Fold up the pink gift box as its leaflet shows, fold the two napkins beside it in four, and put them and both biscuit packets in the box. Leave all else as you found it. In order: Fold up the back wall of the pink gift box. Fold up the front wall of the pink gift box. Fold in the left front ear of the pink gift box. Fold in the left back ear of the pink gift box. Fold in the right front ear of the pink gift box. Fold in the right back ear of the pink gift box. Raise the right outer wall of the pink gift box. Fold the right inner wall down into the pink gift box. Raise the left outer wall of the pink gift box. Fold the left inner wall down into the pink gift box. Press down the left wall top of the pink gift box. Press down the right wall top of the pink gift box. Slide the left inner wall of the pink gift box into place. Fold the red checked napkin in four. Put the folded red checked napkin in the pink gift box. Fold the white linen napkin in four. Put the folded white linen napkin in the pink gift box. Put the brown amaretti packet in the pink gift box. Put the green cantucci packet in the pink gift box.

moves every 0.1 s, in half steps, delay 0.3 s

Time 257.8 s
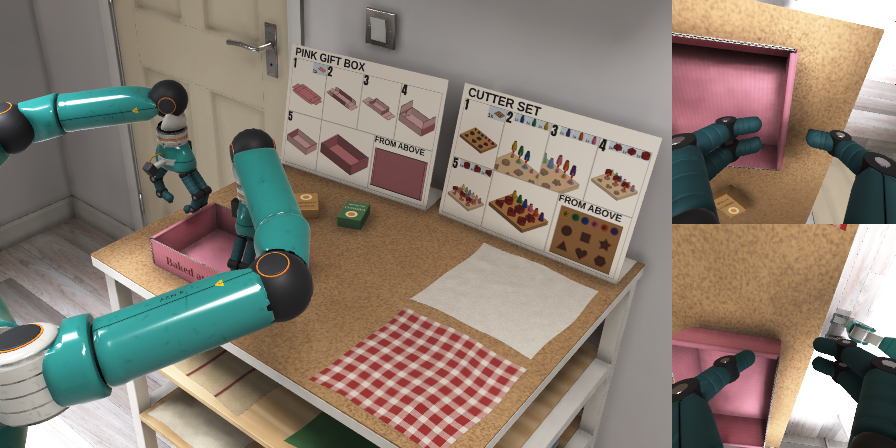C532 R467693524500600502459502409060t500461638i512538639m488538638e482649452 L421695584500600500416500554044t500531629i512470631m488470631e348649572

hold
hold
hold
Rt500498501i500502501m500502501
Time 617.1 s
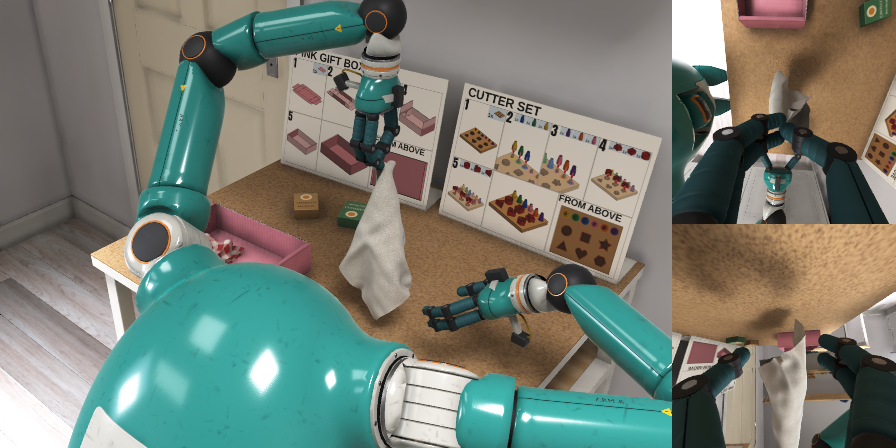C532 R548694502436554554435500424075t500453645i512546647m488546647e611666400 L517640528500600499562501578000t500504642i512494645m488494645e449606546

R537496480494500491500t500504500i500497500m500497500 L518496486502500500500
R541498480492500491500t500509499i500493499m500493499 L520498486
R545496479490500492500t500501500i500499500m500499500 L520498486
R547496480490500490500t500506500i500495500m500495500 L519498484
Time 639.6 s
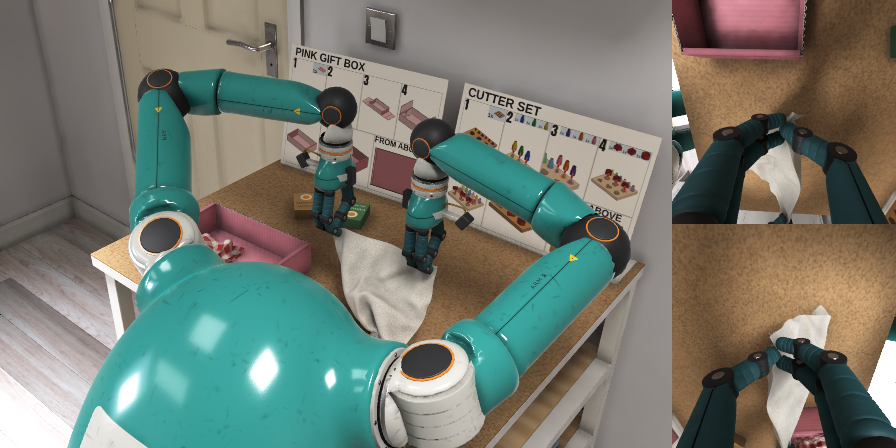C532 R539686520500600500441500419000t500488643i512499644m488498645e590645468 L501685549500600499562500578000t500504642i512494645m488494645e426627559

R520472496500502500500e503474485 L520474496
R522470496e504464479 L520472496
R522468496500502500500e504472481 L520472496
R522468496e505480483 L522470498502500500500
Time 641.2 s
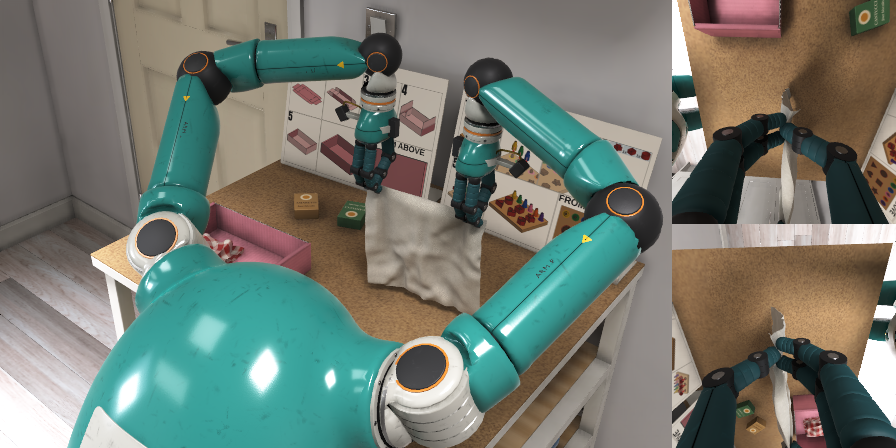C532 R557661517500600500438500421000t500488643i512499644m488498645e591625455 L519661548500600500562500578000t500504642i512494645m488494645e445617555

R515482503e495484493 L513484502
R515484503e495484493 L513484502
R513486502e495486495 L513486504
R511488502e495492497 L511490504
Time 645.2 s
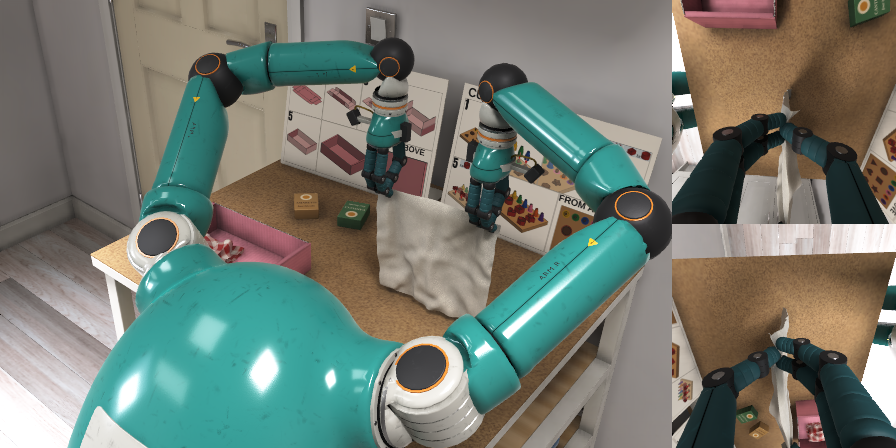C532 R562664516500600500438500421000t500488643i512499644m488498645e593624451 L523664546500600500562500578000t500504642i512494645m488494645e450618554

R478512474e507500486 L481512475
R478510474e507500486 L478510474
R478514474e505498487 L478514474
R481518475e506502489 L479518476
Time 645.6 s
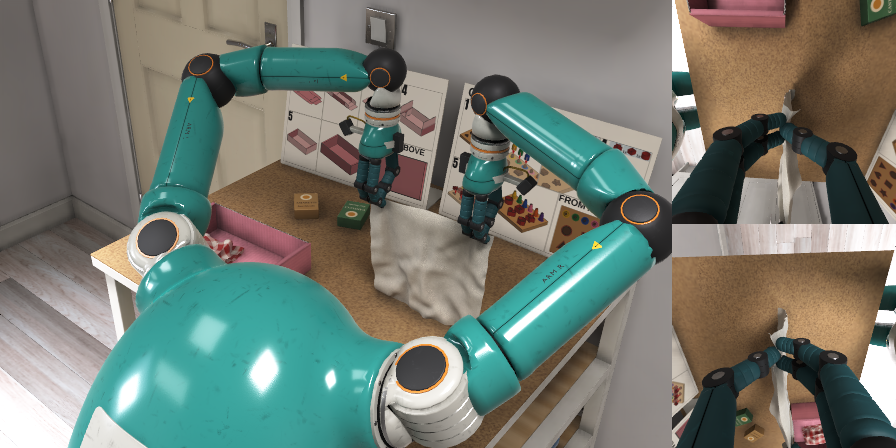C532 R558666512500600500438500421000t500488643i512499644m488498645e595624449 L519667542500600500562500578000t500504642i512494645m488494645e447619555

R481520477 L481520477
R481524477 L483524477
R483526477 L483526477
R484526479 L484528479498500500500
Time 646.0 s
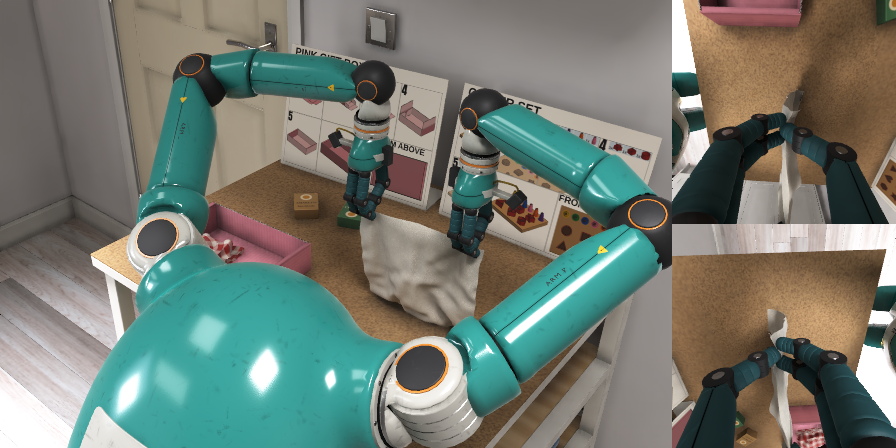C532 R554670506500600500438500421000t500488643i512499644m488498645e596624446 L515670537500600500562500578000t500504642i512494645m488494645e443619556

R484526481 L484528481e490500500
R484528481 L484528481
R484528481 L484526481
R486526482 L484524483
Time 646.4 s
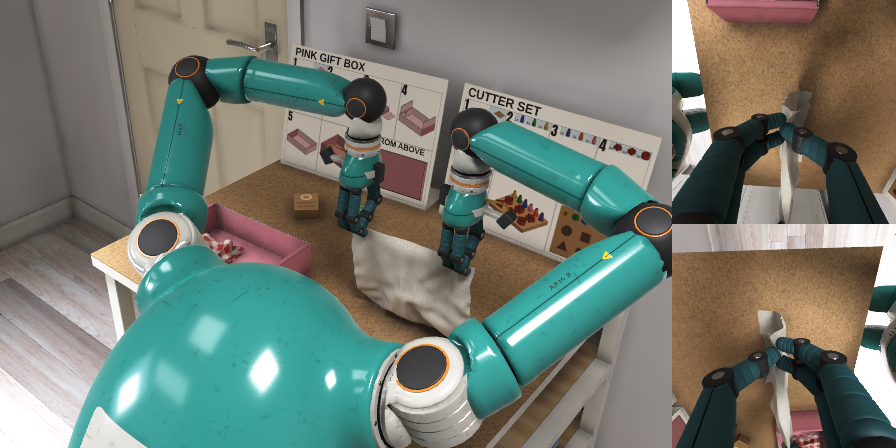C532 R550675501500600500438500421000t500488643i512499644m488498645e598626445 L511676532500600500562500578000t500504642i512494645m488494645e441620556

R487526484 L484524483
R487524484 L487526484
R489522484e501498496 L489524486
R489522486 L489522486
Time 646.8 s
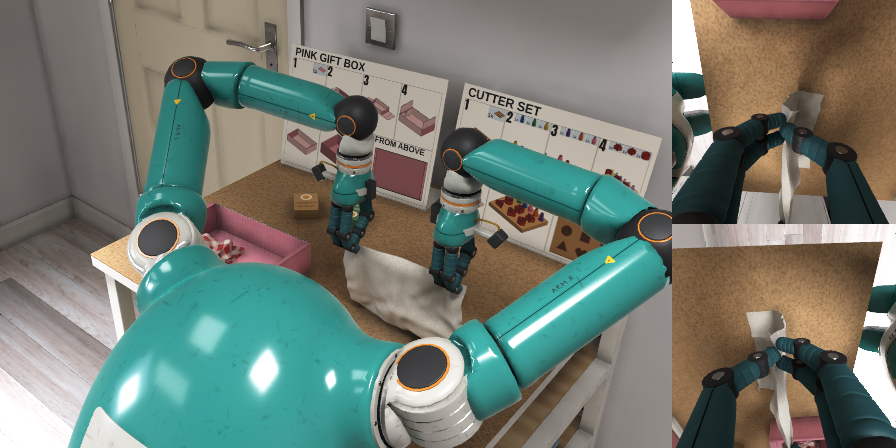C532 R547681497500600500438500421000t500488643i512499644m488498645e599628444 L508681528500600500562500578000t500504642i512494645m488494645e439620557

R489520488 L489520486
R489522488 L491520487
R492518489 L492518489
R492516489 L492518491
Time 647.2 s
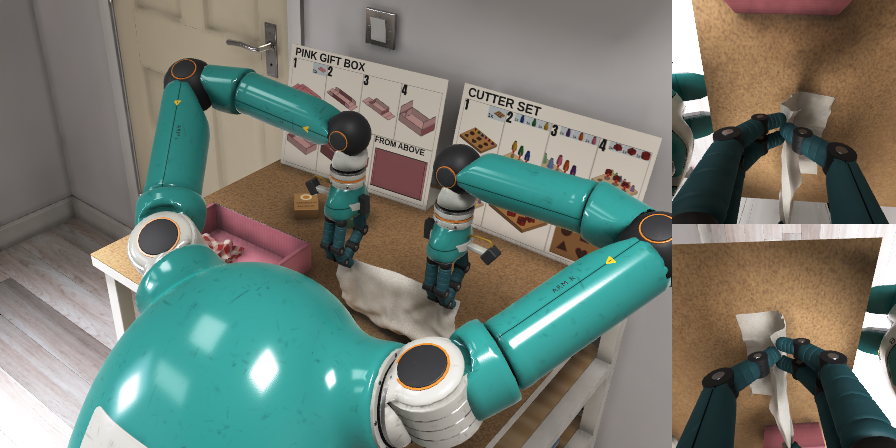C532 R544686494500600500438500421000t500488643i512499644m488498645e599628443 L505687525500600500562500578000t500504642i512494645m488494645e438621557

R492516491 L492516491
R492516491 L492514491
R495514493 L492514491
R495512493 L495514493
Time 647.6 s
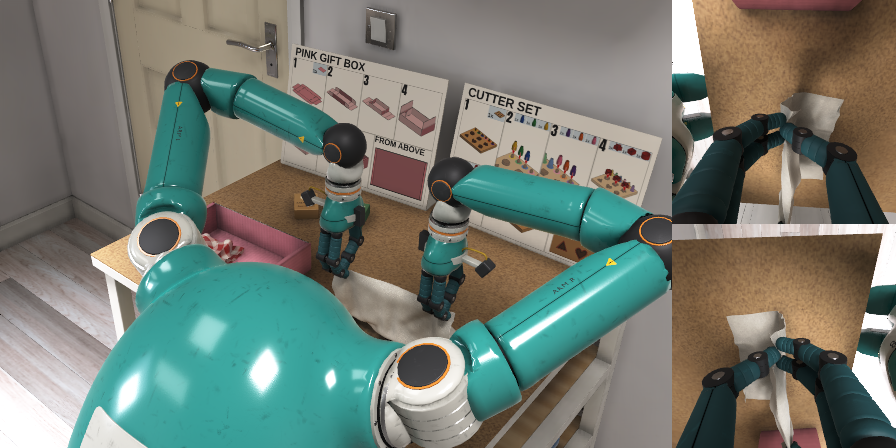C532 R542690492500600500438500421000t500488643i512499644m488498645e600629444 L504691522500600500562500578000t500504642i512494645m488494645e438623558

R495512493 L495512493
R495510493 L495510493
R497506496 L497506496
hold
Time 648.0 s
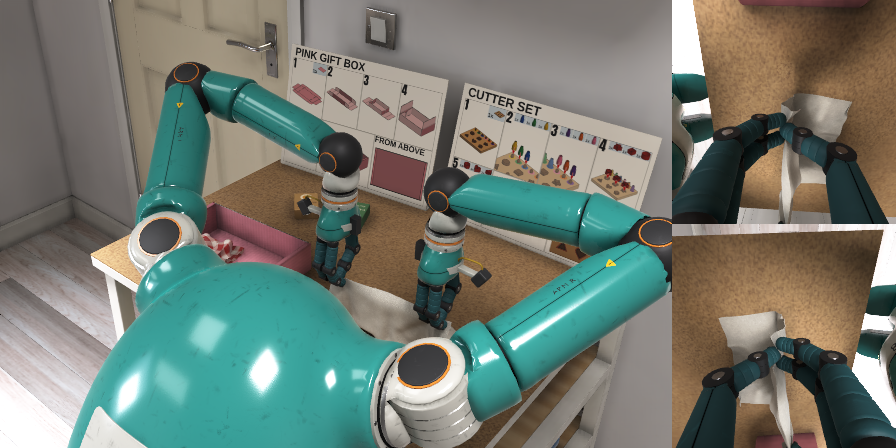C532 R541693490500600500438500421000t500488643i512499644m488498645e600631444 L502694521500600500562500578000t500504642i512494645m488494645e438624558

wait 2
R503502504 L503502504
R507504507 L508504509
R510506508500502500500 L510504510
R510504510 L510504510
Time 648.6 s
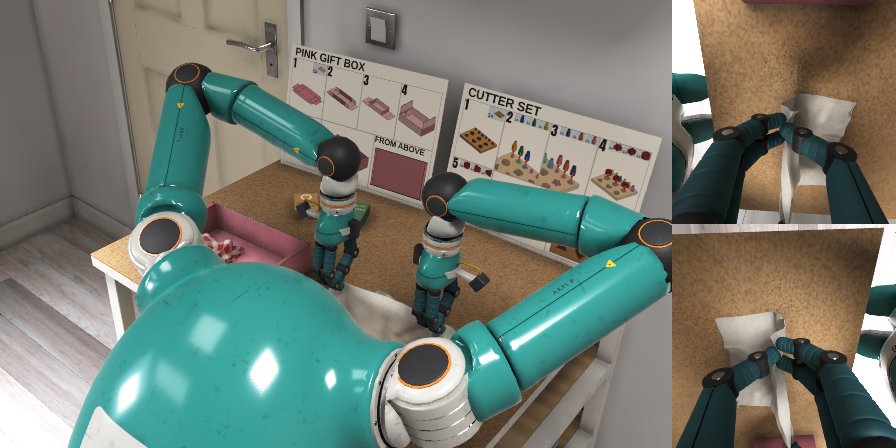C532 R541695489500600500438500421000t500488643i512499644m488498645e600631445 L502695520500600500562500578000t500504642i512494645m488494645e439624559

R508504511 L511504512
R509506513 L511506512500502500500
R511508512 L513508514
R513510514500502500500 L513510516
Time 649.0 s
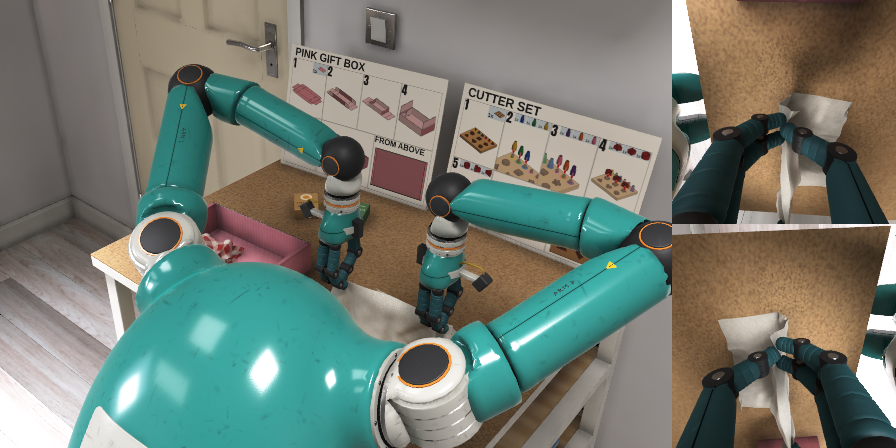C532 R542696491500600500438500422000t500488643i512499644m488498645e601632445 L504696522500600499562500578000t500504642i512494645m488494645e439625559

R515512513 L513510516
R515514513 L516512517502502500500
R513514516e500504502 L516514517e510500500
R513516516500502500500e501506504 L516516517
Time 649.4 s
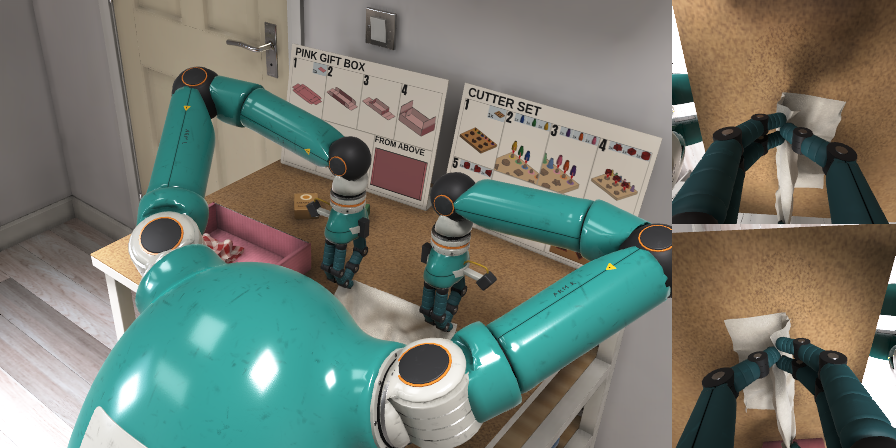C532 R545697494500600500437500422000t500488643i512499644m488498645e601634445 L506697525500600499563501578000t500504642i512494645m488494645e441626560

R513518516e501506504 L516516519
R516522517e503512504 L518520519
R515524515 L518522517500502500500
R513524514500502500500 L516524517
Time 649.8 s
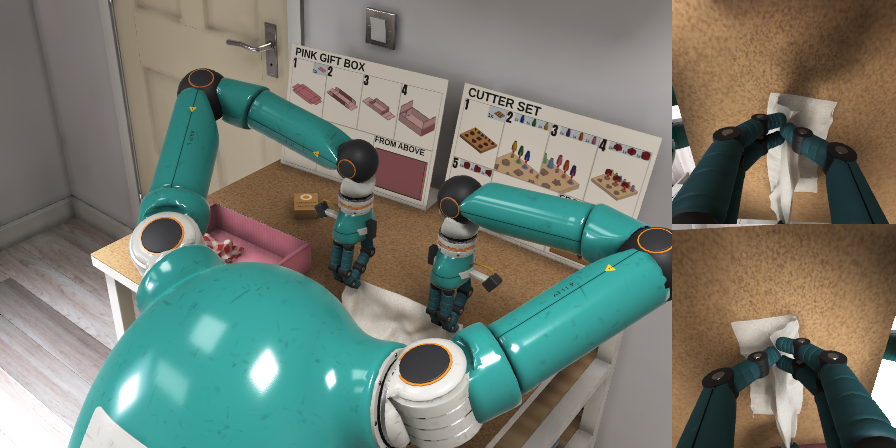C532 R548700497500600499436500423000t500488643i512499644m488498645e601636446 L510700529500600500563500577000t500504642i512494645m488494645e443627560

R511522512 L513524516
R511524512 L511524514
R510522510 L511522512500502498500
R508522509 L511522512
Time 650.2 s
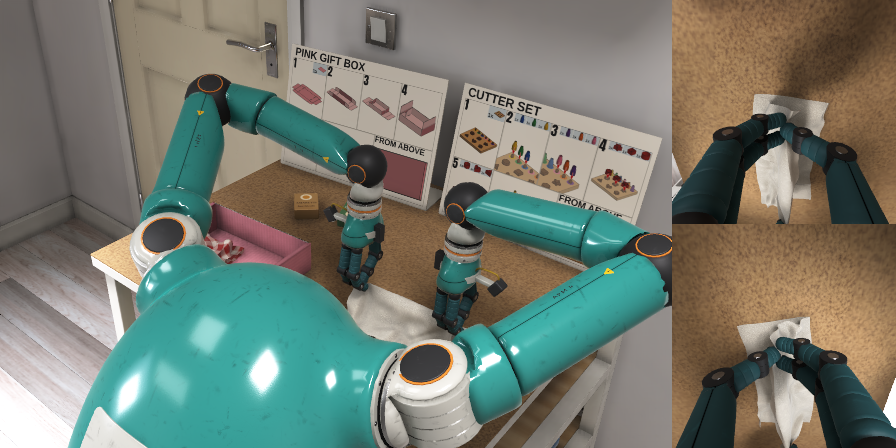C532 R551705501500600499436499423000t500488643i512499644m488498645e602639447 L513705533500600500564500577000t500504642i512494645m488494645e446630561

R505522507 L510522510
R505520507 L507520507
R505518505500502500500 L505518505
R505516503 L505516505
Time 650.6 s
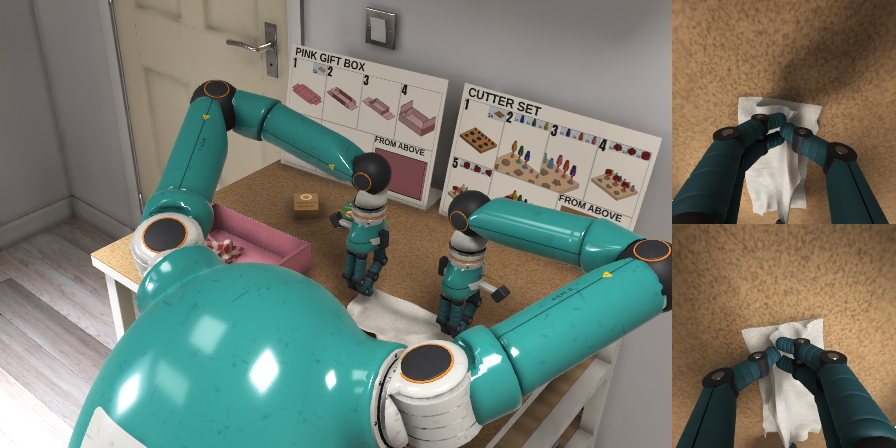C532 R553710503500600499436499424000t500488643i512499644m488498645e602642448 L516710536500600500565500576000t500504642i512494645m488494645e448633562

R502514502 L503516504
R500514502 L500516502
R500512502 L500514500
R500512500 L500512500
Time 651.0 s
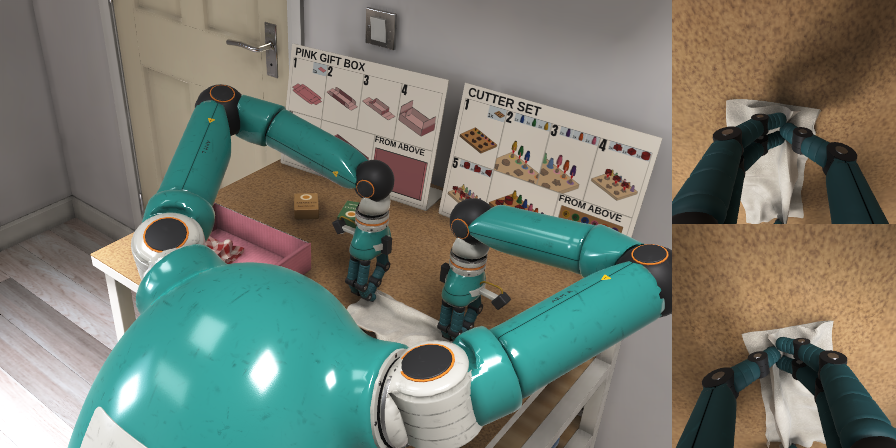C532 R554714504500600499435499424000t500488643i512499644m488498645e603644449 L517714537500600500565500576000t500504642i512494645m488494645e449636563

hold
R500502500
hold
hold
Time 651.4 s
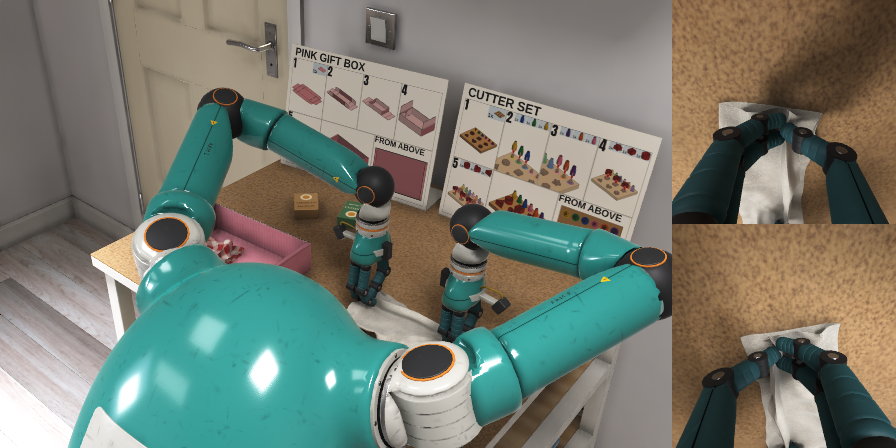C532 R554717505500600499435499424000t500488643i512499644m488498645e603646449 L518717537500600500565500576000t500504642i512494645m488494645e450637563

hold
L502502502t500490495
R502502502t500509497i500496498m500496498 L503504504t500494498i500506498m500505498
Rt500503500i500506501m500507501 L503504504t500503501i500498500m500498500
R503504504t500499502i500512502m500514502 L503504504t500509503i500493502m500493502
R503504504t500497502i500513502m500515502 L503504504t500511503i500492502m500492502
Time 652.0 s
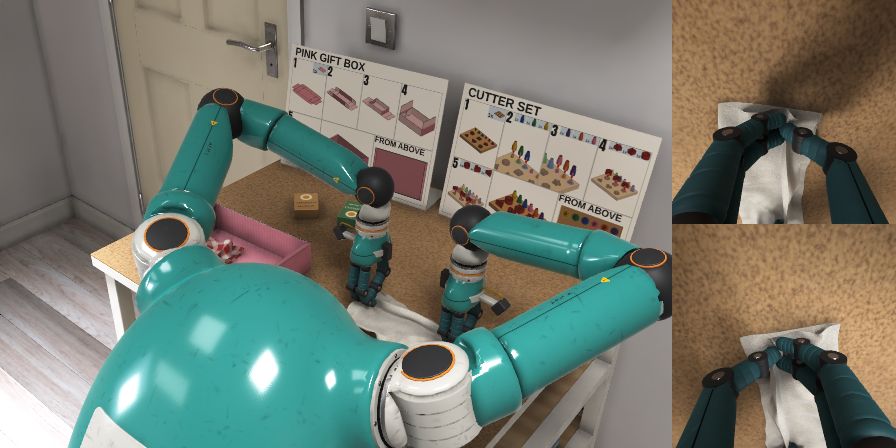C532 R554717505500600499435499424000t500488643i512500644m488498645e603646449 L518717537501600500565500576000t500504642i512494645m488494645e450637563

R503502504t500493502i500512501m500514501 L503502505t500511502i500491501m500492501
R503502504t500496500i500506500m500507500 L505500505t500506501i500495501
R503502504t500495500i500506500m500506500 L505502503t500505500i500495500m500495500
R505504503 L503504504t500505500i500496500m500496500
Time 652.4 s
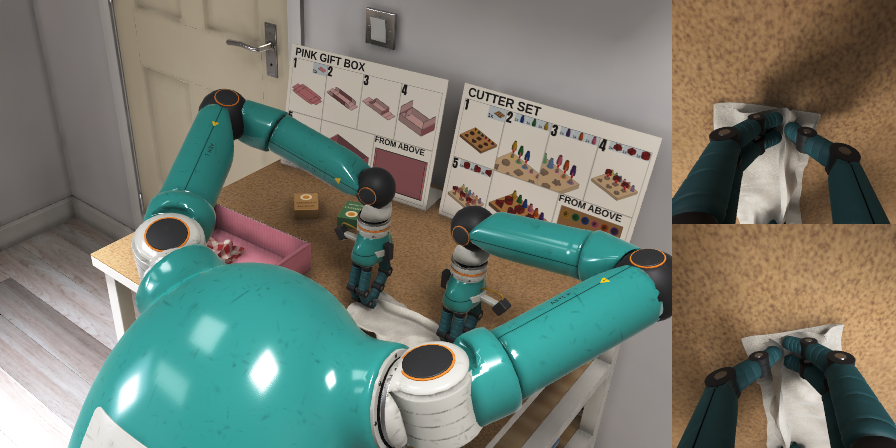C532 R555718505499600499435499424005t500487645i512509646m488509646e603646450 L518718538500600500565500576006t500511645i512489646m488489646e451638563

R505504503t500495500i500505500m500505500 L503502504t500507500i500495500m500495500
R503504504t500495500i500504500m500504500 L503502504t500507500i500495500
R503504504t500492500i500506500m500506500 L503502505t500509500i500493500m500495500
R505502503t500492501i500507501m500506501 L505502505t500509500i500492500m500495500
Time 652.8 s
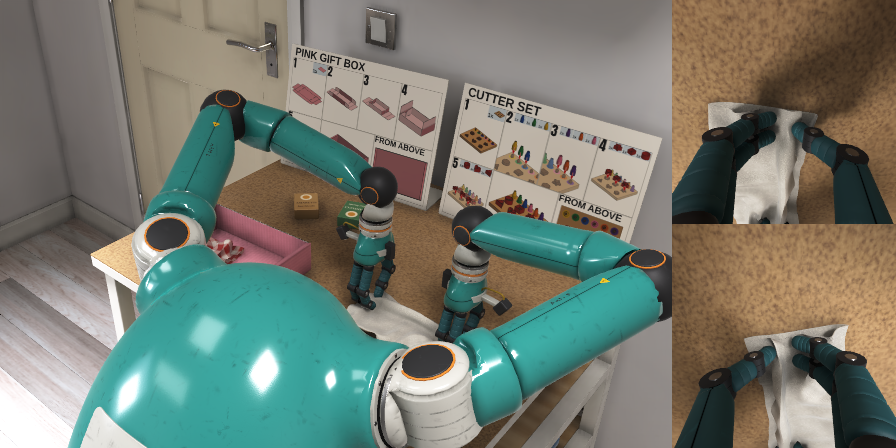C532 R555718506499600499435499424018t500482645i512517646m488517646e603647450 L519718539500600500565500576018t500518645i512483646m488483646e451638563

R505502503t500490501i500509500m500508500 L505502505t500510501i500491501
R503504504t500490501i500509500m500509500 L503502504t500510501i500489500m500494500
R503504504t500490501i500509500m500509500 L503502504
Rm500507500 L503502504t500499500i500492500
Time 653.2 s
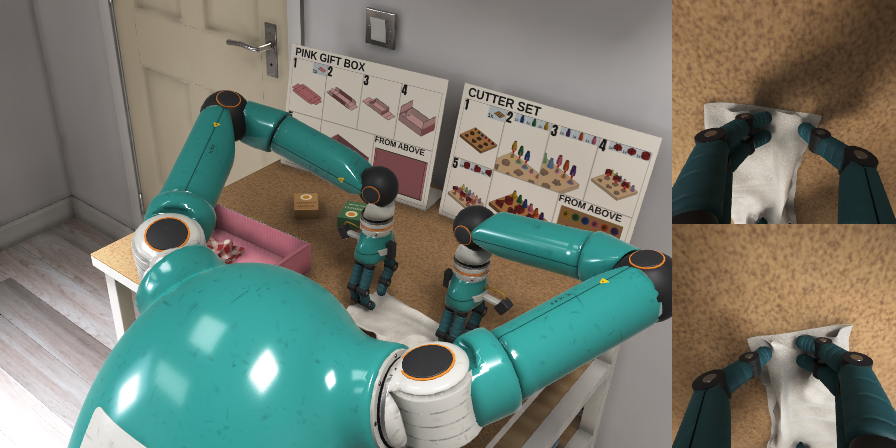C532 R556718507500600499435499424028t500477645i512522646m488522646e603647450 L520718540500600500565500576031t500525645i512478646m488478646e451638563

Lt500497500i500502500m500503500
R502502502500500500500t500502500i500498500m500498500 Lt500490498i500509499m500508499
Rt500511498i500491499m500491499 L500504500t500485496i500514498m500512497
Rt500517495i500486497m500486497 Lt500485496i500514498m500512497
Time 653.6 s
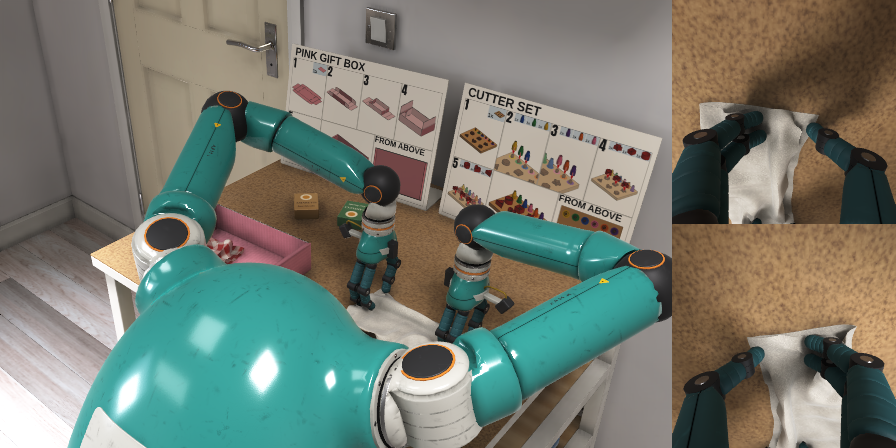C532 R556718507500600499435499424045t500469645i512531646m488531646e603647450 L520718541500600500565500576046t500534645i512469646m488473646e452639563

Rt500516495i500487497m500486497 Lt500493499i500508499m500507499
Rt500509498i500492499m500492499 L502500502t500499501i500504500
Rt500501502i500498501m500497501 Lt500502502i500501501m500500501
Rt500485505i500510503m500511503 L500500500t500503502m500499502
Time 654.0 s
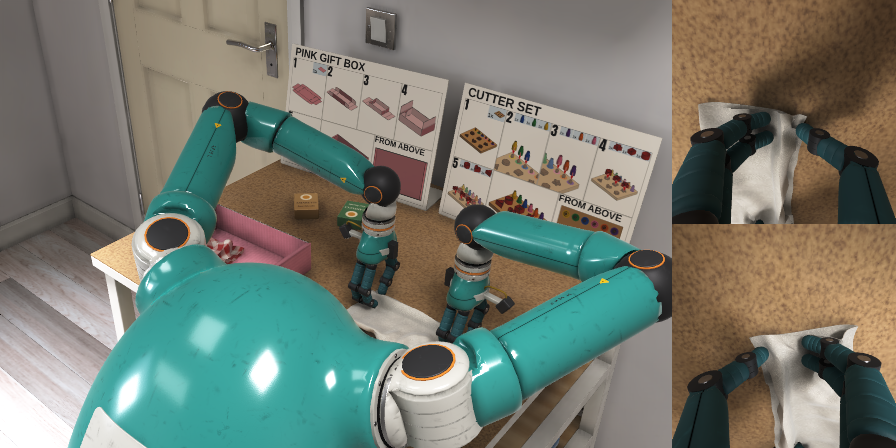C532 R556718507500600500435499424030t500478643i512525645m488525645e603647450 L520719541500600500565500576021t500519642i512480644m488483644e452639563

Li500500501
Lt500502501i500499501
Rt500492501i500506501
R500498500t500494500 L500496500t500502501i500498501m500498501
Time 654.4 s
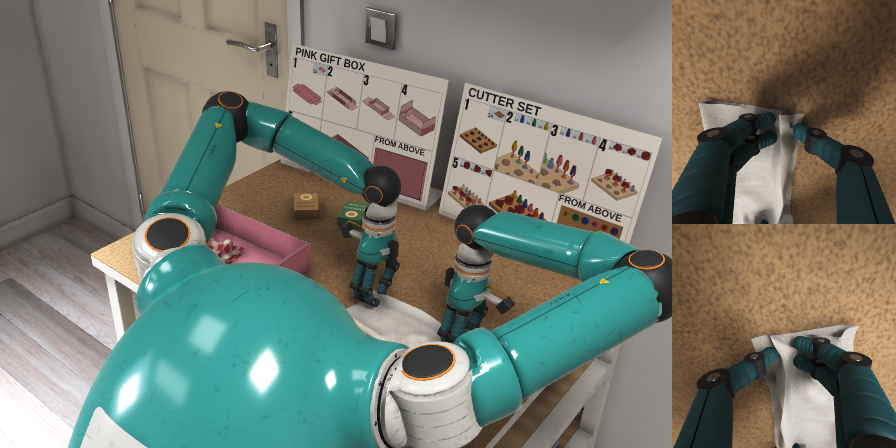C532 R556718507500600499435499424020t500482643i512520645m488519645e603647450 L521718541500600500565500576018t500519644i512483645m488485645e452639563

R500488500t500494500i500504500m500502500 L500486500t500504501i500495501m500494501
R500476500 L500476500t500507501i500491501m500490501
R500472500t500501500i500500499 L500474500t500508501i500490501m500488501
R500474500i500499500 L500474500500502500500t500505500m500492500
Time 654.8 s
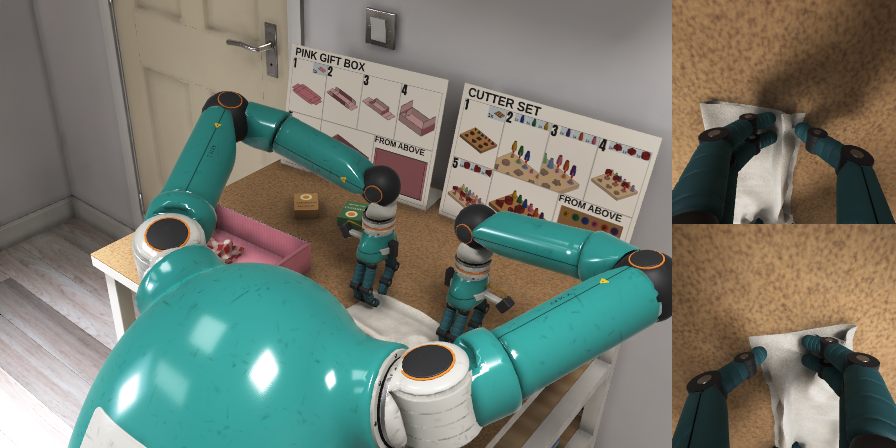C532 R556718507500600499435499424040t500471645i512528647m488528647e603647450 L520718541500600500565500576020t500521645i512483645m488485646e452639563

R500480500500502500500 L500478502498504500500t500504500i500495500m500494500
R500484500500506500500 L502480502498508500500t500503500i500496500m500496500
R500486500500514500500 L504482501496514501500m500497500
R500488498500520500500t500501500i500499500m500499500 L506482501494518499500t500503500i500497500m500496500
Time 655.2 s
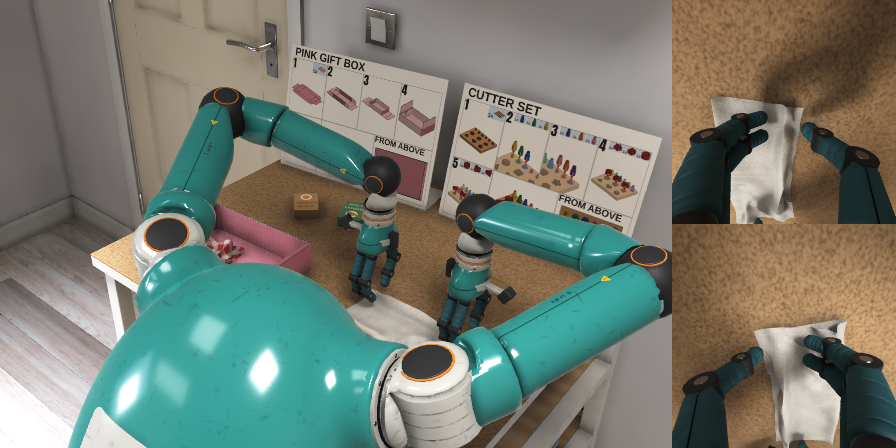C532 R556713507500600500435499424043t500469645i512530646m488529646e602644449 L520713541500600500565500576038t500529646i512473647m488474647e451636563

R497490495500524500500t500505499i500496499m500496499 L509482502492522500500
R495490493500526500500t500501500i500499500m500499500e497484496 L513482504492524500500t500504500i500497500m500496500
R496488491500526500500t500504500i500497500m500497500 L517482503492526500500
R494488489500528500500t500499501i500500501m500501501 L519484504490528500500t500504500i500496500m500496500
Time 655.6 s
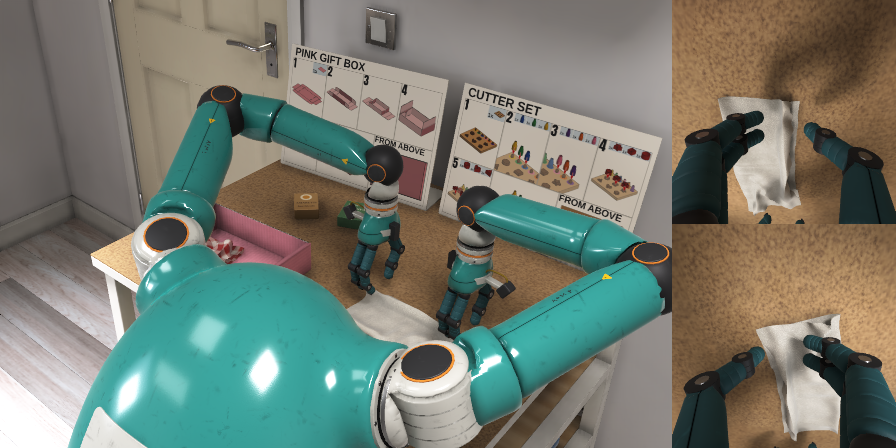C532 R556709507500600500428500431042t500470645i512529647m488529646e602643449 L521709541500600497572502569045t500531646i512469647m488470647e450636562

R491490485498530500500 L523484504489530498500
R491490485498532500500t500499500m500501500 L527484503489532498500t500504500i500495500m500496500
R491492484500534500500 L529486500489532498500
R490494482500534500500i500499500m500499500 L528488498489534498500t500504500i500495500m500496500
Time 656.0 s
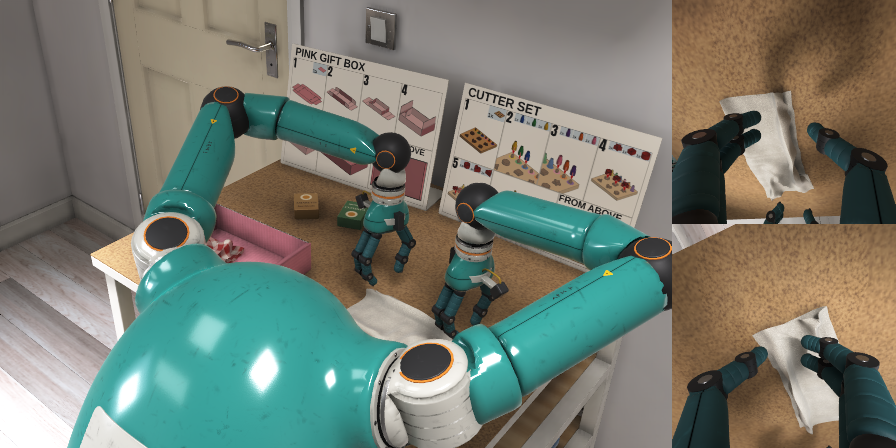C532 R555707505500600500415500447036t500473645i512527646m488526646e602640447 L524705542499599490584506553052t500535646i512467647m488466647e452637562

R491494484500534500500 L525488495489534498500
R491496485500536500500t500502500i500498499 L525490493487534498500t500504500i500496500m500495500e531504492
R491498487500536500500t500501500i500499500m500499500e497490496 L523492491488534500500
R492500489498534500500i500498500m500498500e496486499 L520492490490534500500t500505500i500496500m500496500
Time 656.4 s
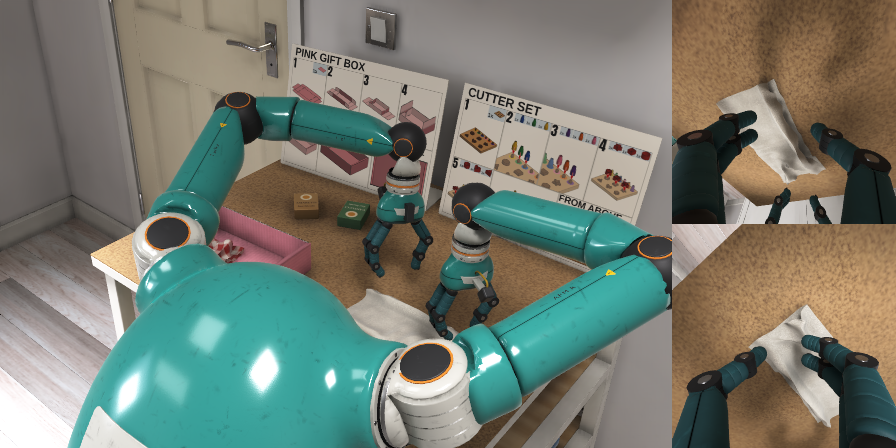C532 R553705501500600500405500470038t500472645i512527647m488527647e602638446 L530701542497598482595508530060t500539646i512462647m488462647e458639562

R493500493498534500500i500499500m500499500 L520492488489534498500m500497500
R493500493500534500500t500502500i500498500m500498500 L520494488489532498500t500504500i500496500m500496500
R493500493500532500500t500501500i500499500m500499500 L522494487489532498500
R493500493500532500500t500501500i500498500m500498500 L522494487489530498500t500503500i500496500m500496500
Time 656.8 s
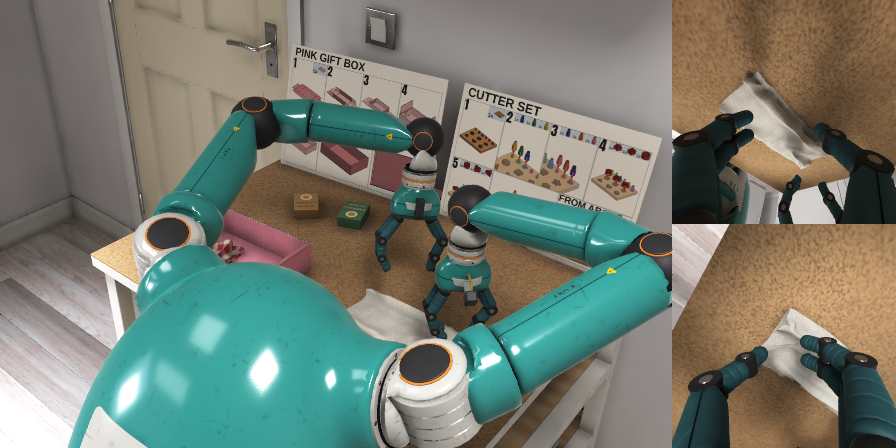C532 R551705499500600500400500496035t500473645i512526647m488526647e602636445 L535699540492597475599509504069t500543646i512458647m488458647e465640560

R493500495500530500500i500501500m500499500 L520494488490530500500
R493500497500528500500i500501500 L518496488492528500500t500503500i500497500m500497500
R493502497500526500500i500501500 L518498488492526500500
R493502497500524500500t500501500i500499500 L518498490492524500500t500503500i500497500m500497500
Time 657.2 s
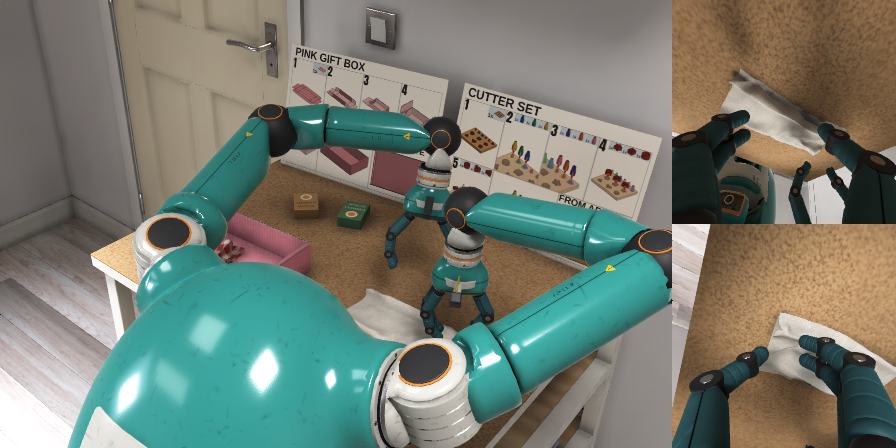C532 R550705497500600500402500521033t500474645i512524647m488524647e602635444 L540698537487594470598507479076t500547646i512454647m488454647e473643558

R493502497498522500500i500499500 L516498491493522497500m500498500
R493502497498520500500 L515498491494520499500t500502500i500497500m500498500
R496502499500518500500 L515498493494518499500
R496502499500518500500e495490503 L515500491494516499500t500502500i500498500m500498500
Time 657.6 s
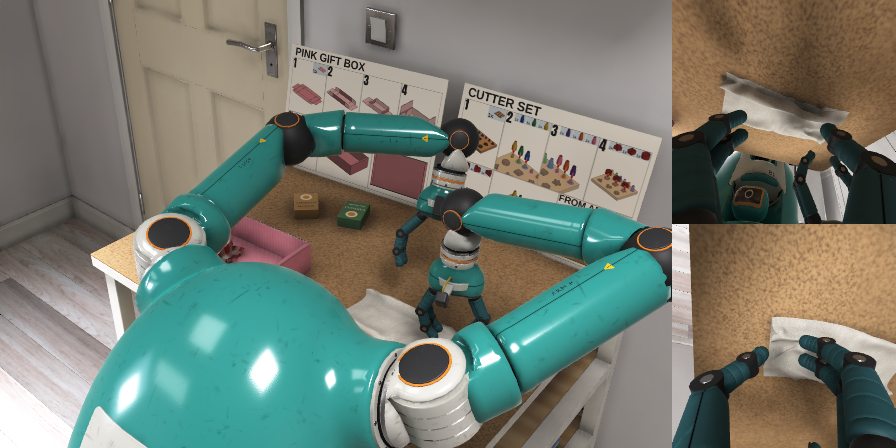C532 R548705497500600500408500540032t500475645i512525647m488524647e601635445 L544697534480592467591505459082t500550646i512451647m488451647e480645554

R496502499500516500500 L513500491496514499500
R494500501500514500500 L511500494496514499500t500502500i500498500m500498500
R496502501500514500500 L511500494496514499500
R498502500500512500500 L509500494496512501500i500499500
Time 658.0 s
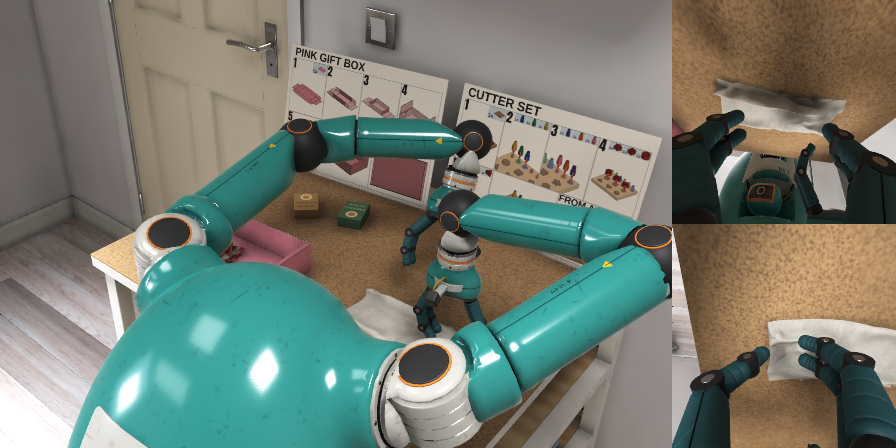C532 R547706496500600499415500553031t500475645i512524647m488524647e601634446 L547697532476591466585502447086t500552646i512449647m488449647e486647551

hold
hold
hold
R498508500500492500500
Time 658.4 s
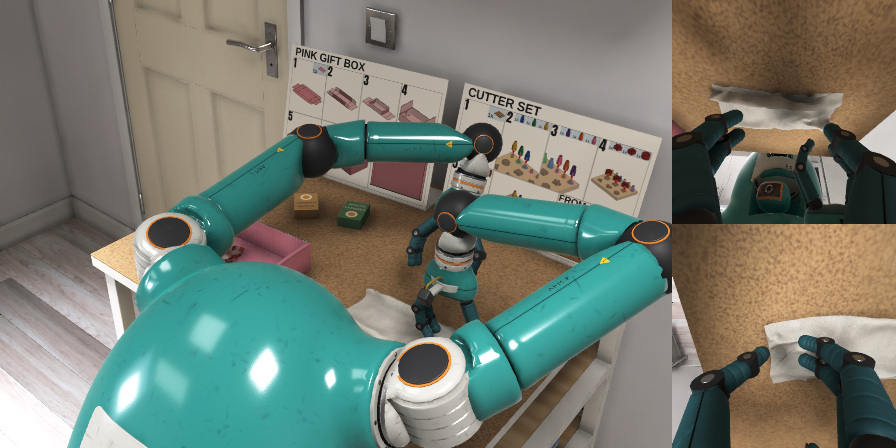C532 R546706496499600500421500562031t500475645i512524647m488524647e600633446 L549697531473590465579500438089t500554646i512447647m488448647e490648548

R496518501500486500500
R494526501500490500500
R494528501
R496530501
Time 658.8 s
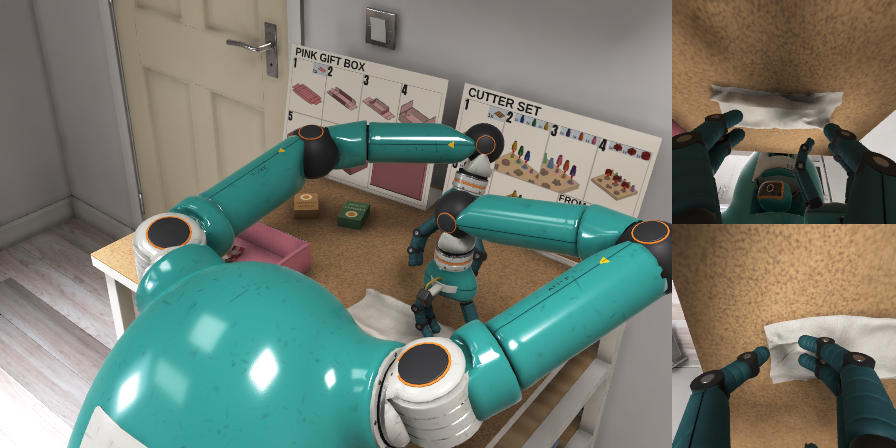C532 R546706496499600500420500560031t500475645i512524647m488524647e600633447 L549697531473590465578500438090t500554646i512447647m488448647e490648548

R496528503
R498524500
R500518500
R500512500
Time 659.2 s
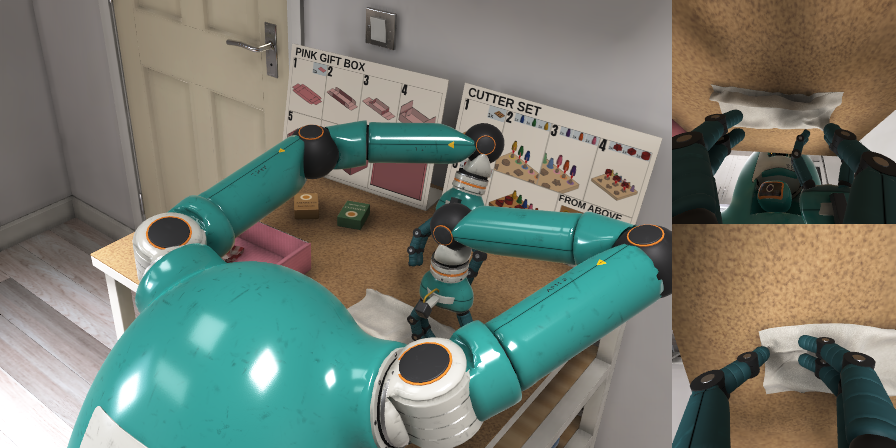C532 R545712497499600499418500557031t500475645i512524647m488524647e600637449 L549697531473590465578500438090t500554646i512447647m488448647e490648548

R500508500
hold
hold
hold
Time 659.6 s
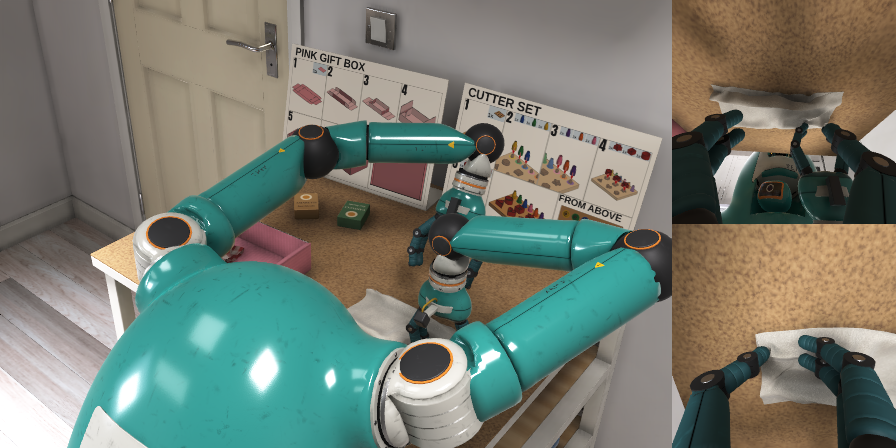C532 R545717497499600499418500557031t500475645i512524647m488524647e600639450 L549697531473590465578500438090t500554646i512447647m488448647e490648548

hold
R500500500
R500506500
R500512500
R500514500
R500510500
hold
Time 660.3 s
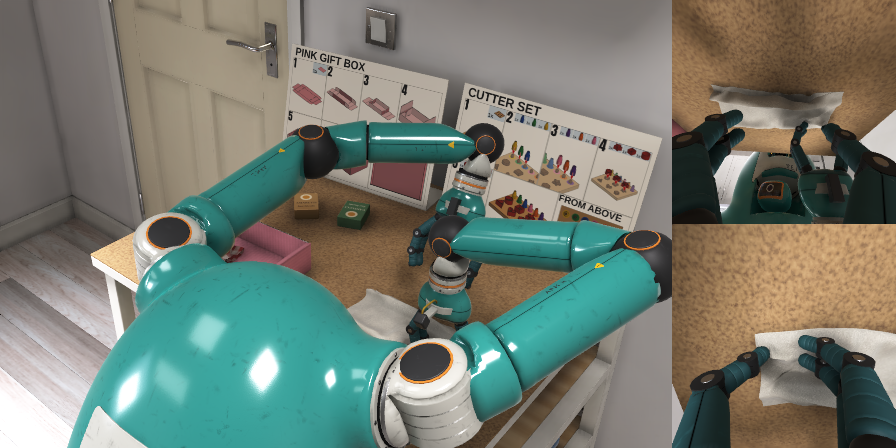C532 R545717497499600500418500557031t500475645i512524647m488524647e601640450 L549697531473590465578500438090t500554646i512447647m488448647e490648548

hold
R502506500t500503500i500497500m500498500
Rt500507499i500495499m500495499
Ri500494499
Ri500496499
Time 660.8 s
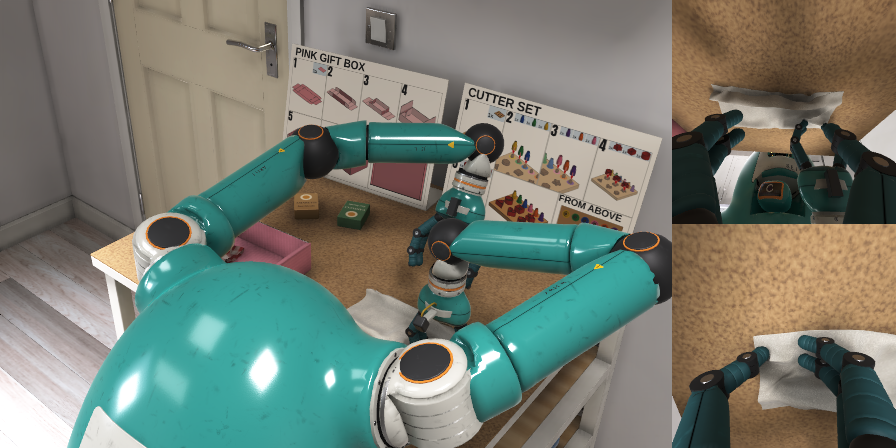C532 R545718497499600500418500557031t500475645i512523646m488523646e601640451 L549697531473590465578500438090t500554646i512447647m488448647e490648548

Rt500502500
Ri500499500
Rt500499501i500500501m500500501
hold
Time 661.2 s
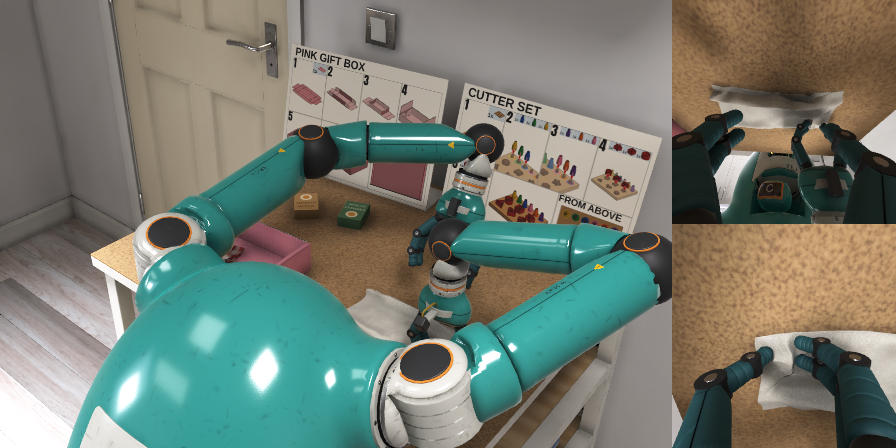C532 R545719497500600500418500557022t500480644i512518646m488519645e601640451 L549697531473590465578500438090t500554646i512447647m488448647e490648548

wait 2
Rt500501500m500499500
Rt500506499i500496499m500496499
Rt500512496i500491497m500491497
Rt500516494i500488496m500488496
R500506500t500513495i500489497m500489497
Rt500508497i500492498
R500504498i500493499m500494499
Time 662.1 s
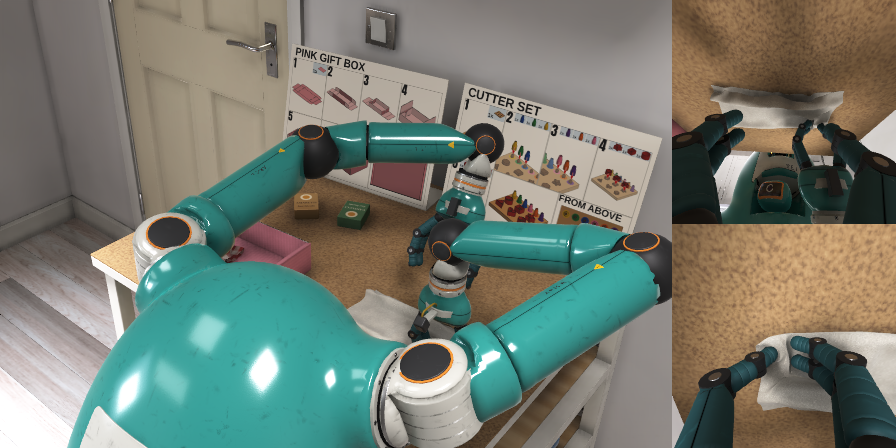C532 R545719497499600500418500557009t500487643i512513645m488513644e601640451 L549697531473590465578500438090t500554646i512447647m488448647e490648548

Rt500506498i500493498m500494498
R502506498t500507498m500494498
Ri500493498m500493498
Rt500508497
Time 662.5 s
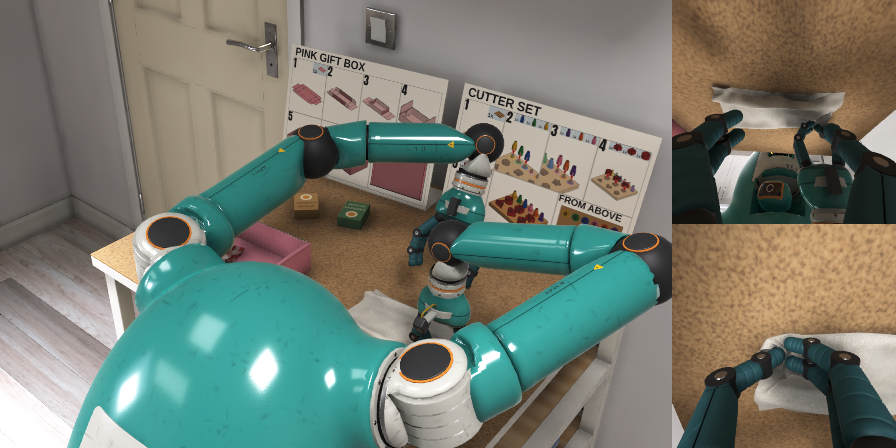C532 R545719497499600500418499557000t500493641i512508644m488508644e601641451 L549696531473590465578500438090t500554646i512447647m488448647e490648548

Ri500492498
Rm500493498
R502508498t500509496i500492497
Rm500492497
R502506498
Ri500492497
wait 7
R502504498
R502500498
R502496498
R500492500
R500486502t500509496m500492497
R498482502
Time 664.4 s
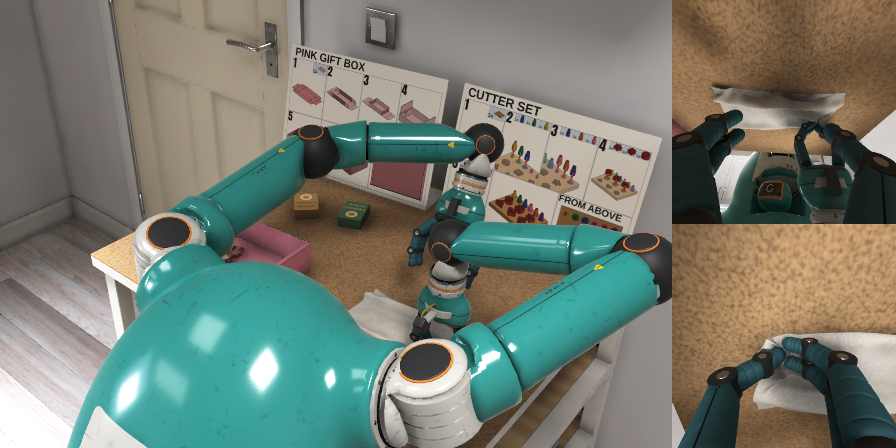C532 R545719497499600500418500557000t500494642i512507644m488507644e601641451 L549697531473590465578500438090t500554646i512447647m488448647e490648548

R496478503i500492497
R496478503
R496478501
R496480501t500510496m500491497
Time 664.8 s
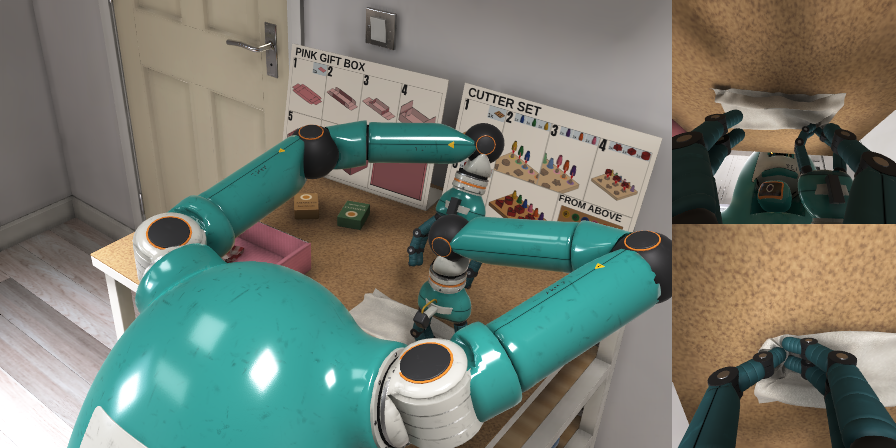C532 R545716497499600500418500557000t500494642i512506644m488507644e601639450 L549696531473590465578500438090t500554646i512447647m488448647e490648548

R496484503
R496488503
Rt500511495i500491496m500490496
R498498500
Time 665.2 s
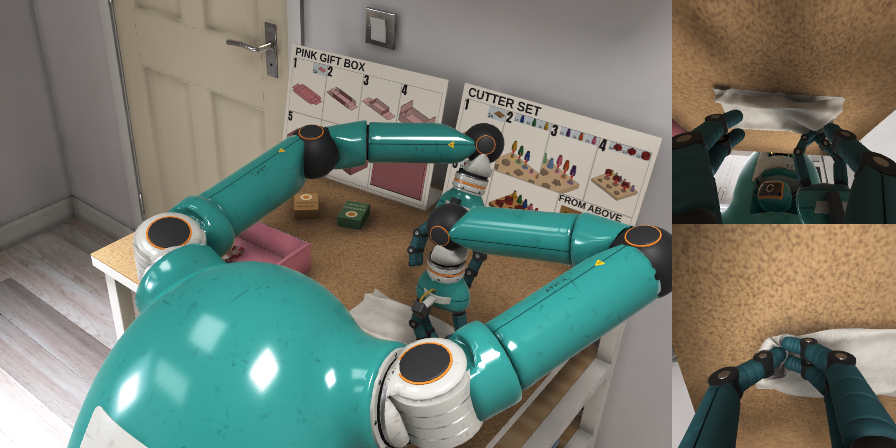C532 R544711497499600500418500557000t500494642i512506644m488507645e600637450 L549696531473590465578500438090t500554646i512447647m488448647e490648548

hold
Ri500490496
hold
R500496500 L502498500
